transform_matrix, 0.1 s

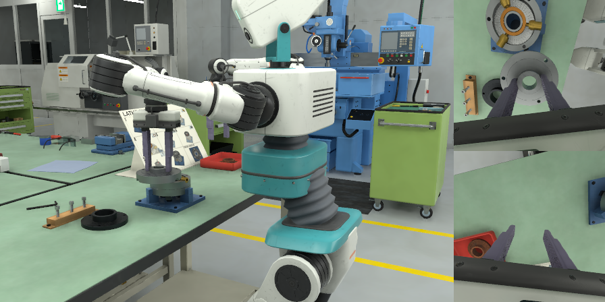R 425 -260 979, 0 0 -100, 35 94 0, 64. L 371 171 951, -1 2 -100, -96 -27 1, 52. Base. Camera -457 1191 1256, 49 -85 -20, -86 -50 0
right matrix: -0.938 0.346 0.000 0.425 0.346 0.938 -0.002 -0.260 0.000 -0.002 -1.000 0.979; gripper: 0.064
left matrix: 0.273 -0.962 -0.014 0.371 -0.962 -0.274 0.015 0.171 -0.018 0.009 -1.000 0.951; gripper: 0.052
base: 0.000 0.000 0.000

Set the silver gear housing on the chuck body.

right matrix: -0.938 0.346 0.001 0.424 0.346 0.938 -0.002 -0.260 -0.001 -0.001 -1.000 0.979; gripper: 0.065
left matrix: 0.272 -0.962 -0.004 0.395 -0.962 -0.272 0.008 0.116 -0.008 0.002 -1.000 0.955; gripper: 0.042
